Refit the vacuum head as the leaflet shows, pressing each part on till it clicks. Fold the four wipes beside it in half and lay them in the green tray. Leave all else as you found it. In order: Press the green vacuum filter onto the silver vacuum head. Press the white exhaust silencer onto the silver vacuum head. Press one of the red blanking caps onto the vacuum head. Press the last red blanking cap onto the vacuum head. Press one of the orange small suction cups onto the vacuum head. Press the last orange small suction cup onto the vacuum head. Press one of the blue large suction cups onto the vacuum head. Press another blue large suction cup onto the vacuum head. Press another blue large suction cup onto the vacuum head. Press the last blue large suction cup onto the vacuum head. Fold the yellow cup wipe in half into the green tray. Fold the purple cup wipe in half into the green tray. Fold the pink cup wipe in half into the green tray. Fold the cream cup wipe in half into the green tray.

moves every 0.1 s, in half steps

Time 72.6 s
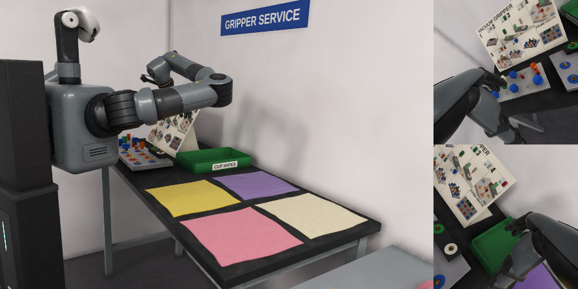C513 R459552596501600500562499578096t517487622i529606624m506607625r482607621e502517510 L352557643500600499438500422096t517513622i529394623m506393625r482393621e284555569

hold
R500496500 L500496500
R500484500e500484500 L500484500e500484500
R500468500e500468500 L500468500e499468498
R500456500e500458500 L499456498e500458500
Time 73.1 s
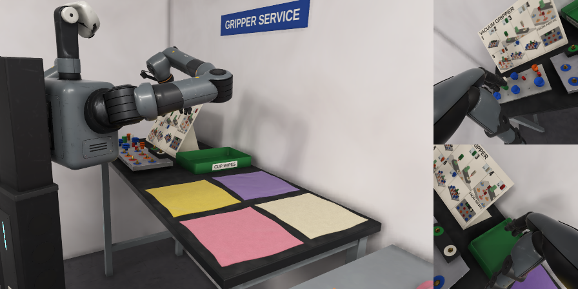C513 R459548596501600500562499578096t517487622i529606624m506607625r482607621e502514510 L352552643500600499438500422096t517513622i529394623m506393625r482393621e284552569

R500448497e500454500 L500448497e501456504
R499448498e500454500 L500448500e501454504
R500456500e500456500 L500456500e500456500
R500460500e500458500 L500460500e500458500
R500458500e500458500 L500458500e500458500
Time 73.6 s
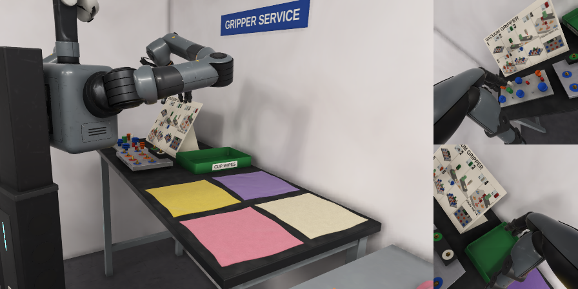C513 R459535596501600500562499578096t517487622i529606624m506607625r482607621e502502510 L352539643500600499438499422096t517513622i529394623m506393625r482393621e284540570

R500458500e500458500 L500458500e500458500
R500458500e500458500 L500458500e500458500
R500462500e500460500 L500462500e499460498
R500470500e502466499 L500470500e499464496
R502484499e502478499 L502484499e500478494
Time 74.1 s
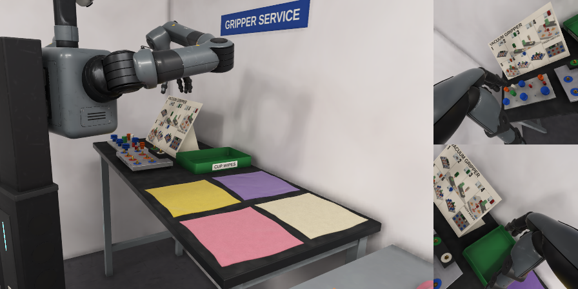C513 R459525596501600500562499578096t517487622i529606624m506607625r482607621e502491511 L352529643500600499438500422096t517513622i529394623m506393625r482393621e284529570

hold
R500502500 L500500500
hold
hold
hold
hold
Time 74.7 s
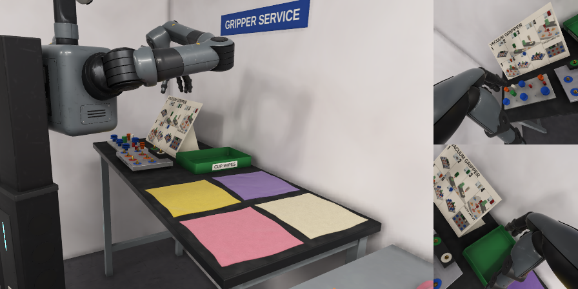C513 R459525596501600500562499578096t517487622i529606624m506607625r482607621e502490510 L352530643500600499438500422096t517513622i529394623m506393625r482393621e284528569

R502500499501502502500
R500504500502506506500
R501506502503512510500
R501508502505516515500e503498492
R501510502506520519500e503500492
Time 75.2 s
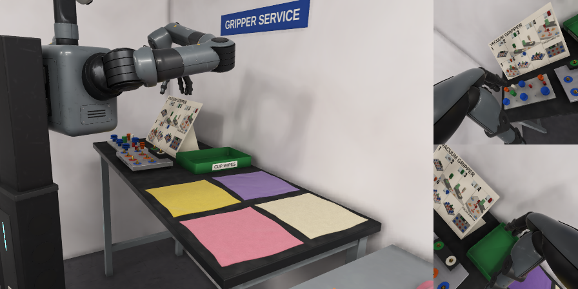C513 R459527597492600504570503572096t517487622i529606623m506607625r482607621e503490510 L352530643500600499438500422096t517513622i529394623m506393625r482393621e284528569

R501512502507524523500e505504490
R503516503508530525500e506504489
R504518502508534528500e508504485
R505520503509538532500e508508485
R507520502509544535500e508510485
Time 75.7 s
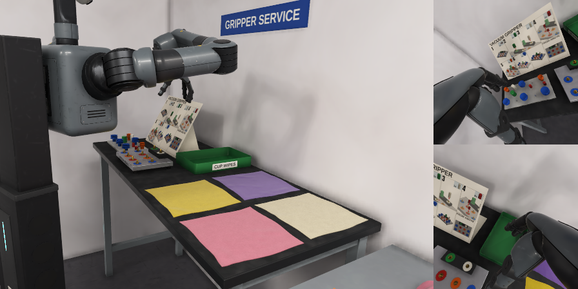C513 R459531598470594518586519548096t517487622i529606623m506607625r482607621e505492506 L352529643500600499438500422096t517513622i529394623m506393625r482393621e284528569

R510520502509548538500e508508482
R510522502508552540500e510508478
R514524501508556543500e509510479
R516524500507562544500e510506475
R520526499505566546500e509506477
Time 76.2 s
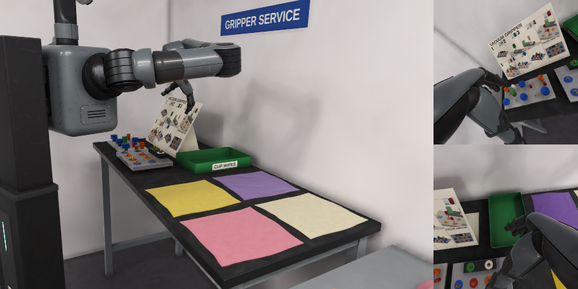C513 R462537599453575547586552503096t517487622i529606623m506607625r482607621e507494501 L352529643500600499438500422096t517513622i529394623m506393625r482393621e284528569

R523526496504570547500e509512477
R526530493502574548500e509510474
R529530491501576550500e509510471
R531532487496580551500e509512471
R531534484493582551500e508508472
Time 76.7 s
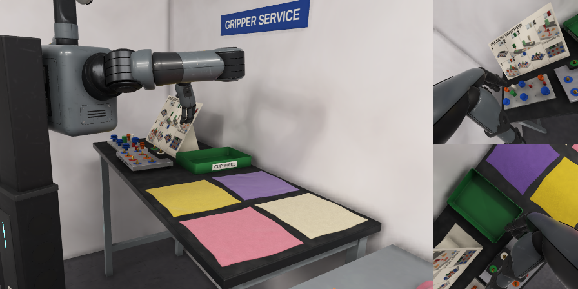C513 R470545598469555578537582457096t517487622i529606623m506607625r482607621e509497494 L352529643500600499438500422096t517513622i529394623m506393625r482393621e284528569

R531536481493584551500e506510474
R531538478491586550500e506506471
R530538474488586550500e505504472
R528538471488586550500e505510469
R526538469486586549500e505510469
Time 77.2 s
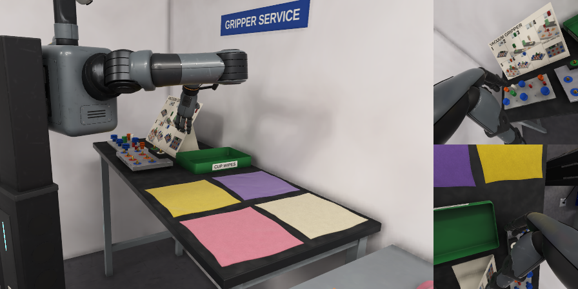C513 R479555591511556582456577453096t517487622i529606623m506607625r482607621e511499486 L352529643500600499438500422096t517513622i529394623m506393625r482393621e284528569

R524538466484584548500e504506470
R520536465484582548500e502504469
R515536466482582547500e502504469
R512532468481580545500e500502476
R509528471480576544500
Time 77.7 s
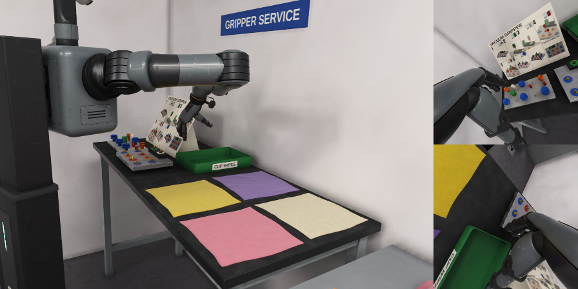C513 R484565582534576555411545494096t517487622i529606623m506607625r482607621e511500478 L352530643500600499438500422096t517513622i529394623m506393625r482393621e284528569

R508524472481572543500
R506524474483568541500
R505522475483564538500
R503518479483560536500
R503516482485556531500
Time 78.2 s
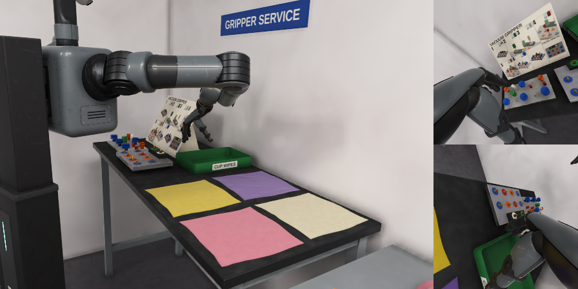C513 R486572573524595519416511552096t517487622i529606623m506607625r482607621e511502472 L352529643500600499438500422096t517513622i529394623m506393625r482393621e284528569

R504512486486550530500
R502510487488544526500
R502508490488538523500
R502506493491532521500
R502506493493528517500
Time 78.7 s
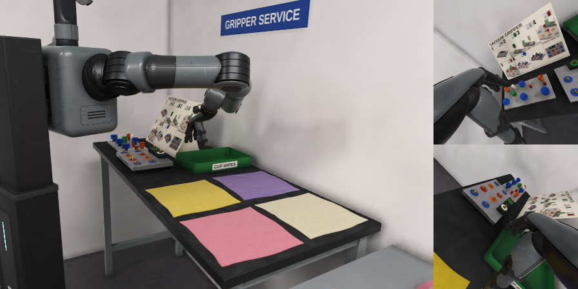C513 R486575570506600503440501580096t517487622i529606623m506607625r482607621e511502468 L352529643500600499438500422096t517513622i529394623m506393625r482393621e284528569

R500504494493522514500
R502502496495514510500
R502502499498508504500
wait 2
R500498500500500500500
hold
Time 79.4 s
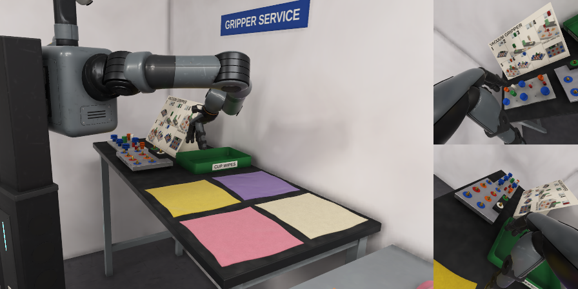C513 R486575569500600500448500585096t517487622i529606623m506607625r482607621e510502467 L352529643500600499438500422096t517513622i529394623m506393625r482393621e284528569

hold
hold
Lr501516502
Lr504543493
Lr505562466
Lr503548449
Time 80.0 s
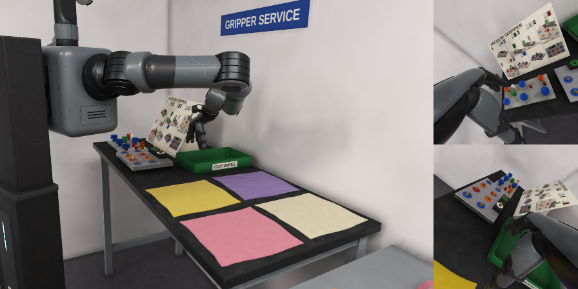C513 R486575569500600500448500585096t517487622i529606623m506607625r482607621e510502467 L352529643500600499438500422096t517513622i529394623m506393625r487449602e284528569

Lr501523458
hold
Lr500501493
Lt500499500i500501500m500502500r500499495
L502504506500498500500t500493502i499507501m500507500
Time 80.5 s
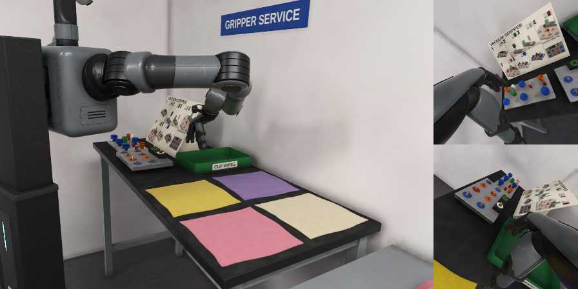C513 R486575569500600500448500585096t517487622i529606623m506607625r482607621e510502467 L352530643500600499438500422096t517513622i529395624m506394625r487460568e284528569

L506512513500496500500t500488502i499511501m500512500
L515522527500492500500t500486502i499514501m500512500
L521532540500486500500t500490500i499512500m500512500
L525538547500484500500i499512500m500512500
L526540552502484499500i499511500m500512500e505470525
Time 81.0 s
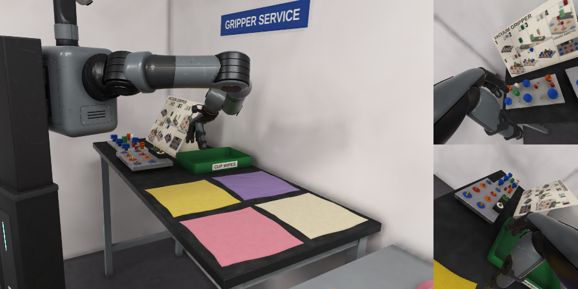C513 R486575569500600500448500585096t517487622i529606623m506607625r482607621e510502467 L357537653500600499447499415066t517496625i527415625m506413625r487460567e285525573

L527542553502484499500t500497498i500505500m500505500e508468528
L526542552503482500500t500491500i500504500m500505500
L526540552503482500500t500498500i500501500m500502500
L529542552502484499500t500489500i499508499m500508499r500500498
L529542552502484499500t500498500i500501500m500502500r500501500
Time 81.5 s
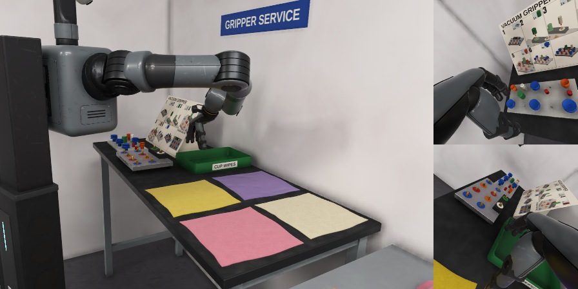C513 R486575569500600500448500585096t517487622i529606623m506607625r482607621e510502467 L365549667500600499460499408049t517488624i526423624m506422624r487460566e288516582

L527542553502482499500t500496500r500500501
L527540553502482499500t500498500r500500501
L526540552502482499500t500498500
L523542551502484499500
L522546550502486499500
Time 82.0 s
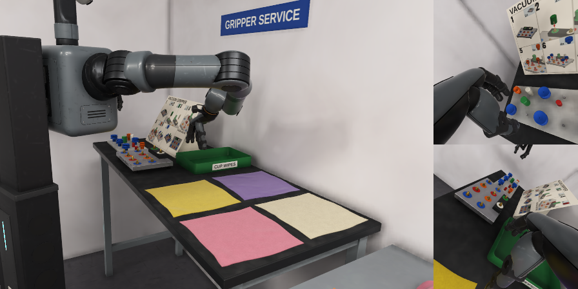C513 R486575569500600500448500585096t517487622i529606623m506607625r482607621e510502467 L371560681500600499475499403048t517486624i526421625m506421625r487460567e297508594

L519550547502488499500
L518554545503490500500
L517554541503492500500
L517552538502492499500
L513542531502494499500
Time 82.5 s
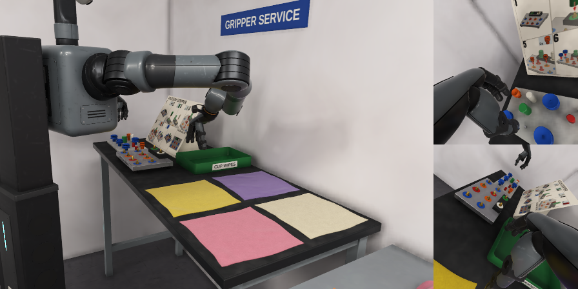C513 R486575569500600500448500585096t517487622i529606623m506607625r482607621e510502467 L376574692500600499484499401048t517486624i526421625m506421625r487460567e308523602

L508528519502496499500
L505512509
L501504502
hold
hold
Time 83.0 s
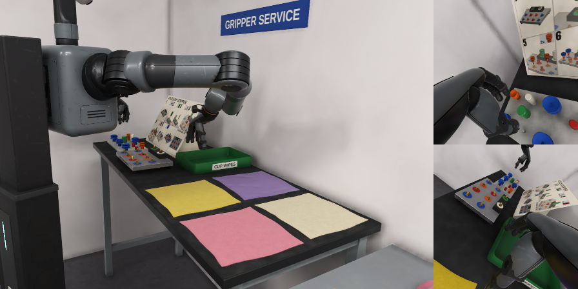C513 R486575569500600500448500585096t517487622i529606623m506607625r482607621e510502467 L377577694500600500485500401048t517486624i526421625m506421625r487460567e310526603

L500506503t500498500i500502500m500502500
L499514508t500497500
L500528516t500486498i499507499m500507499r500500498
L501540520t500499500i500501500m500501500r500501500
L501546523t501488498i499507499m500506499r500500499
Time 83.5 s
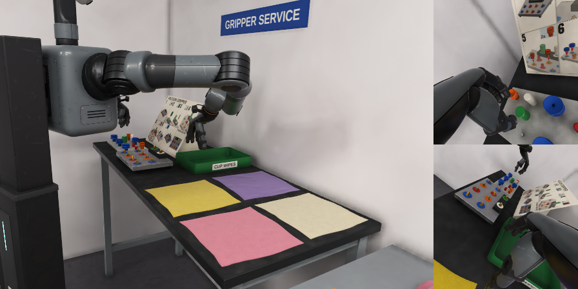C513 R486575569500600500448500585096t517487622i529606623m506607625r482607621e510502467 L377584697500600500485500401037t517479623i526425624m506425624r487460566e313529604

L500548521t500504500i500499500m500499500r500500501
L499550514
L499550508t499506501
L500550503
L500548500
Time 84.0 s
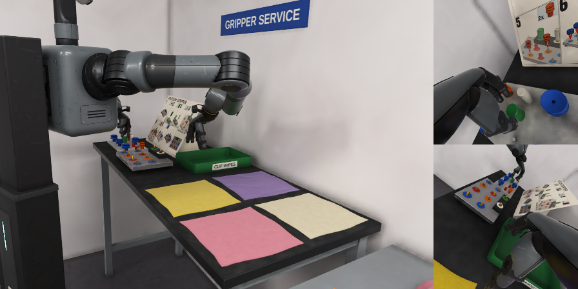C513 R486575569500600500448500585096t517487622i529606623m506607625r482607621e510502467 L377597700500600500485500401040t517481623i526425624m506425624r487460567e319536604

L500538500
L500524500
hold
L499502498
hold
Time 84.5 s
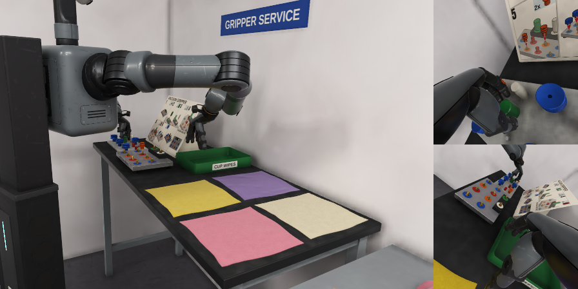C513 R486575569500600500448500585096t517487622i529606623m506607625r482607621e510502467 L377602700500600500485500401040t517481624i526425624m506425624r487460567e320539603

hold
hold
Lt500496500i500502500m500502500
Lt500491500i499507500m500507500
Lt500488500i499511500m500511500
Lt500495500i499510500m500510500
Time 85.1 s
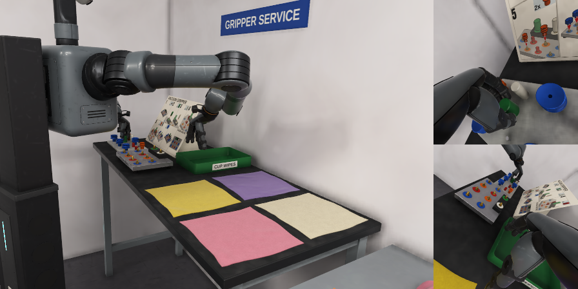C513 R486575569500600500448500585096t517487622i529606623m506607625r482607621e510502467 L377602700500600500485500401023t517473624i525433625m506433624r487460567e320539603

Lt500497500i500504500m500504500
Lt501495498
Lt502480494i499507498m500506497r500500498
Lt504469488i499514495m500513494r500500497
Lt504467486i499517494m500515493
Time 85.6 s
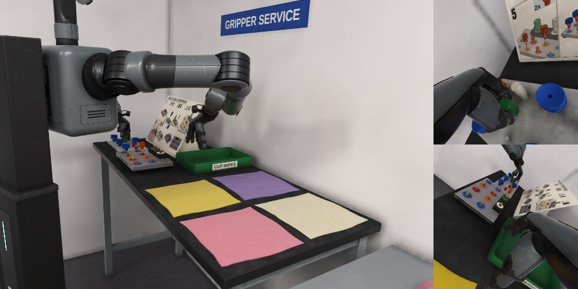C513 R486575569500600500448500585096t517487622i529606623m506607625r482607621e510502467 L377602700500600500485500401019t517470623i525434625m506435624r487460564e320539603

Li499518494m500516494r500500497
Lm500516493r500500497
hold
Lt504470487m500515493r500500497
L500498500
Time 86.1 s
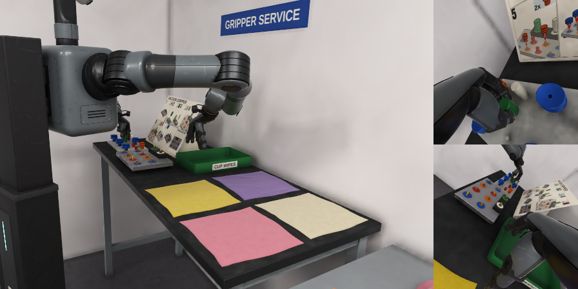C513 R486575569500600500448500585096t517487622i529606623m506607625r482607621e510502467 L377602700500600500485500401019t516470623i525434625m506435624r487460560e320539603

L500488500
L500474500t505469487m500516493r500499498
L500456500
L502440499
L506434492r500499499
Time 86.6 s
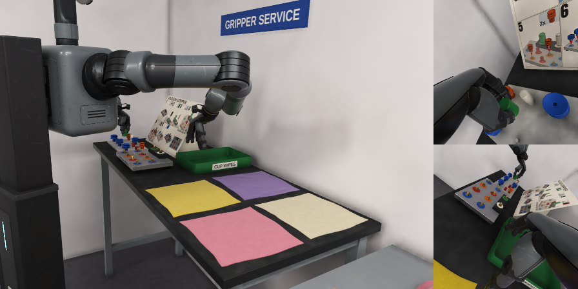C513 R486575569500600500448500585096t517487622i529606623m506607625r482607621e510502467 L377591700500600500485501401019t516470623i525434625m506435624r487459558e318535604

L516442478
L528458465498504501500e483478499
L539470453498506501500e485482497
L545478445500508500500
L545480442500508500500
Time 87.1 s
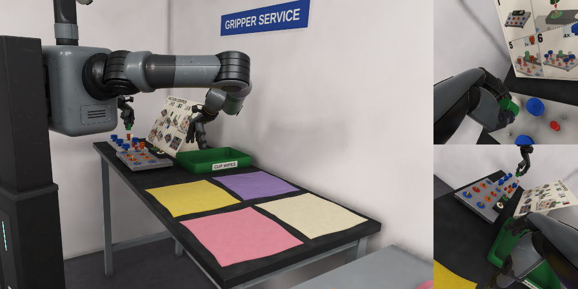C513 R486575569500600500448500585096t517487622i529606623m506607625r482607621e510502467 L386581688500600501480501402019t516470623i525434625m506435624r487458557e314530603

L545482442498506501500
L545480442500506500500
L547484441499508498500
L545486442499508498500
L547490441498508501500
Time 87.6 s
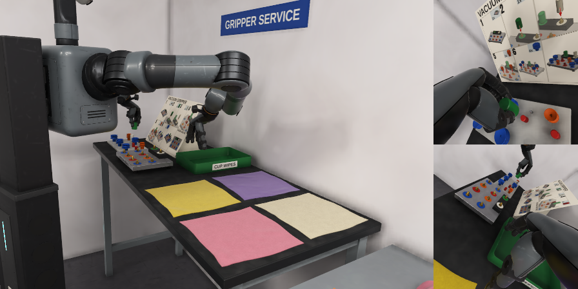C513 R486575569500600500448500585096t517487622i529606623m506607625r482607621e510502467 L397577674500600501474501403019t516470623i525434625m506435624r487458557e312531602

L548496440498510501500
L550498441500510500500e508506503
L547500441499510498500
L546500440500510500500
L547500441500510500500
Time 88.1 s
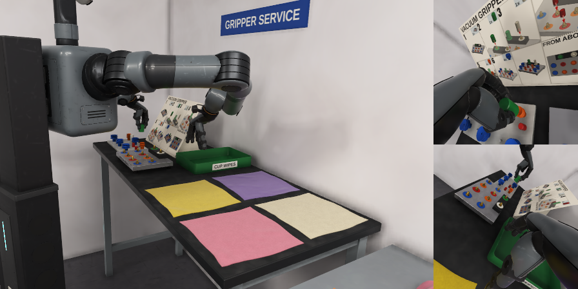C513 R486575569500600500448500585096t517487622i529606623m506607625r482607621e510502467 L411577656500600501465501406019t516470623i525434625m506435624r487458557e315534603

L547500441498510501500
L548502440497508500500
L548502440499510498500
L548500440500510500500
L546500440500510500500
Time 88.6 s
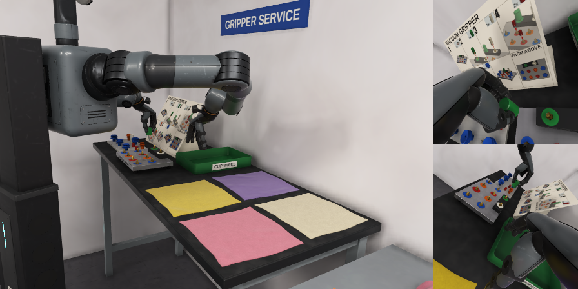C513 R486575569500600500448500585096t517487622i529606623m506607625r482607621e510502467 L424577639500600500457500410019t516470623i525434625m506435624r487458557e322539604

L545502442500510500500e532514507
L538512452500508500500e527514503
L530520464499506498500e523516499
L514526480
L505524493
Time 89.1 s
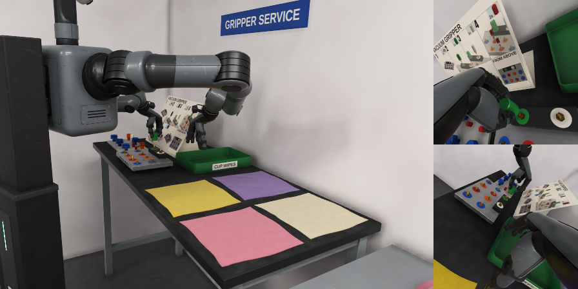C513 R486575569500600500448500585096t517487622i529606623m506607625r482607621e510502467 L431581629500600500452500412019t516470623i525434625m506435624r487458557e328544604

L499516498
hold
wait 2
L500502500
R500500500 L500506500503500500500
L499510498506500498500
